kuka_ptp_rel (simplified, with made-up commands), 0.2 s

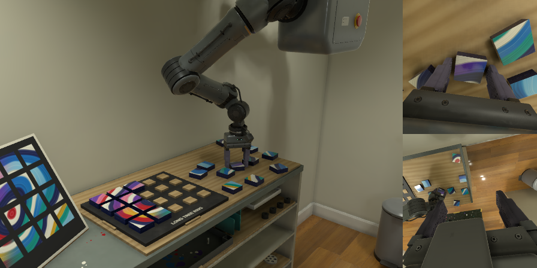R joints 138 33 -116 119 -73 35 172, 407 -157 508, 0 0 -100, 0 -100 0, 94. L joints 45 29 -100 105 -65 -46 122, 238 104 29, 0 0 -100, 60 80 0, 64. Torso joints 737. Base. Camera -545 1195 577, 63 -71 -31, -75 -66 1

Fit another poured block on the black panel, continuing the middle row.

L: PTP_REL {A1 -0.05, A2 -0.01, A3 -0.03, A4 0.01, A5 0.03, A6 -0.06, A7 0.01}
L: GRIP(40.1)
